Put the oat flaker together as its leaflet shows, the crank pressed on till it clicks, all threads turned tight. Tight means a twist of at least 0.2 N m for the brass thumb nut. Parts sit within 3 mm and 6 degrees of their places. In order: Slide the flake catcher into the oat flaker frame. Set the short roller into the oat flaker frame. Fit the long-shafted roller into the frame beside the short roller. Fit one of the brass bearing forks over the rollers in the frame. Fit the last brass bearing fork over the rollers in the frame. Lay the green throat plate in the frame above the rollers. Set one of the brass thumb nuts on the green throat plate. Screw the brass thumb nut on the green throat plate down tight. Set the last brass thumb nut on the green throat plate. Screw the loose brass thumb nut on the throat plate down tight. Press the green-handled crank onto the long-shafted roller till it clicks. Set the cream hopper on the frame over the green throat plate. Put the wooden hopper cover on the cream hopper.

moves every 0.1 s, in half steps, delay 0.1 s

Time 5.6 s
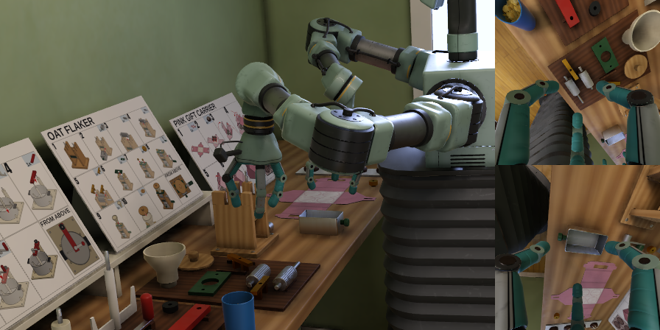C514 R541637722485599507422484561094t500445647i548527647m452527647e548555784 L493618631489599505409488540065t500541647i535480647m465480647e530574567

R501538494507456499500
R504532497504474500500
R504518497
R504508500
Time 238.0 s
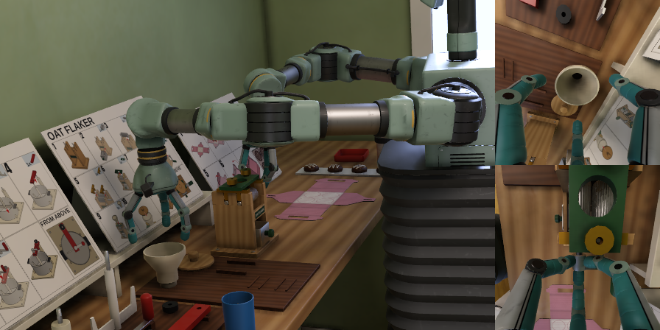C514 R497634725489596475439513578013t500489644i511513645m488509642e550572793 L442634652500600500409500458106t500562647i553469647m448470647e503573616

R506500510
hold
hold
hold
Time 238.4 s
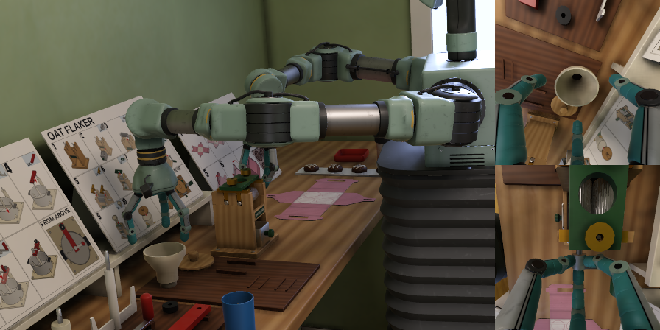C514 R497634726489596475439513578012t500488644i512512645m489508642e550572793 L441634652500600500409500458106t500562647i553469647m448470647e503573616

Rm517489488
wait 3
R504500502t500511494i484488489m510494494
R501500498t500501499i498499499m501499499
Rt500499500i501501500m499501500
Rt500498500i502501500m498501500
Rt500497500i503501500m497501500
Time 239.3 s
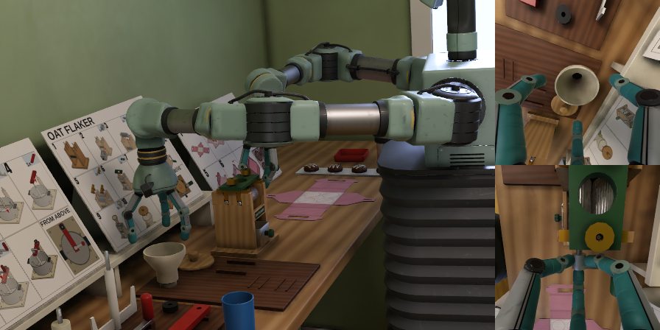C514 R497634726489596475439513578017t500486644i514514646m488509642e550572793 L442634652500600500409500458106t500562647i553469647m448470647e503573616

Rt500492501i506502500m494503502
Rt500489502i507501500m491504503
Rt500490502i506499501m492503504
Rt500495502m496501503
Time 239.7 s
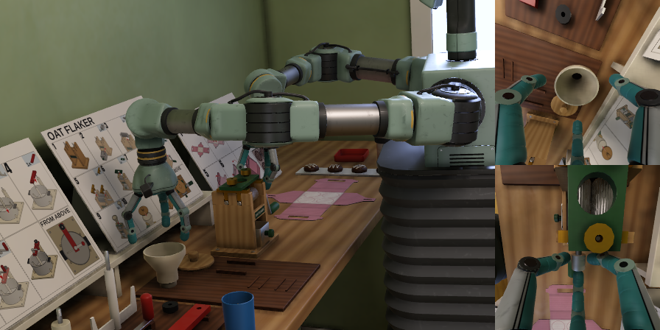C514 R497635726489596476439513578033t500476646i520515646m480513645e550572793 L441634652500600500409500458106t500562647i553469647m448470647e503573616

hold
R505496503i501499500m500500501
hold
Rm499500500
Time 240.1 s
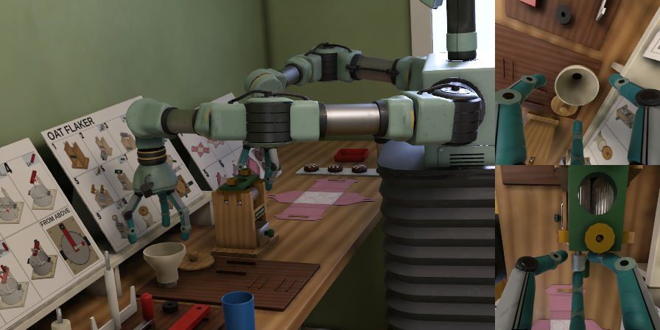C514 R497634726489596476439513578035t500474647i522513647m478513647e550572793 L441634652500600500409500458106t500562647i553469647m448470647e503573616

hold
hold
hold
R504492502 L505504503
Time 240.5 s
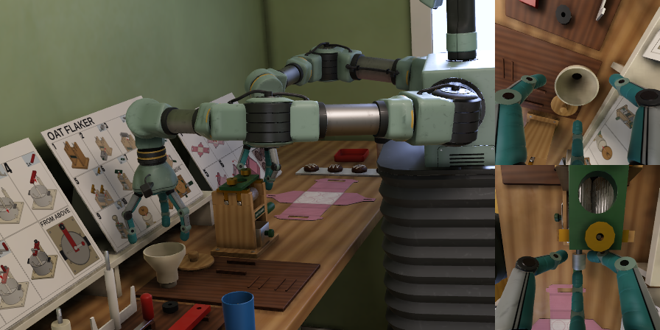C514 R497634726489596476439513578036t500474647i522513647m477513646e550572793 L441634652500600500409500458106t500562647i553469647m448470647e503573616

R505484504 L505512503
R507468508 L506528505
R513454515503498499500m501500500 L506538505t500495500i498502500m503502500
R524438529505498498500 L507544504i497502500
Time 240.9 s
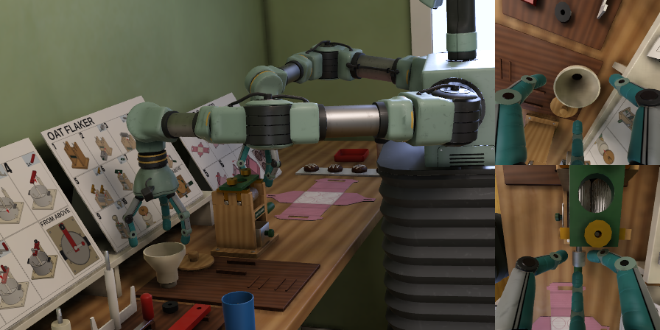C514 R497631727489596476439513578036t500474647i522513647m477513646e551570794 L442638653500600500409500458105t500561647i553470647m448470647e503576616

R537430547509500495500 L505542503
R553428566512500495500 L506532501i497501500m503502500
R567434582515500492500 L504518502
R579446594517500493500 Lt500498500i497502500m504502500
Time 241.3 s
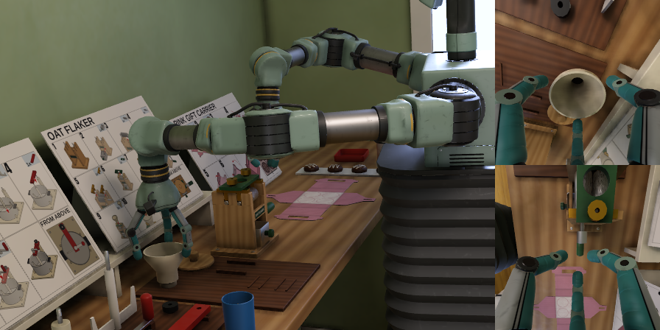C514 R505620736492598481439510579035t500474647i522513647m478513646e558561799 L442645653500600500409500458097t500557647i549471647m452472647e503579616

R584458601517500493500 L504500502t500497500i497502500m504502500
R588470603517500493500 Li497502500m504502500
R588480603515500492500 L504498500t500497500i496502500m504502500
R583496598518500491500 Li496502500m504502500
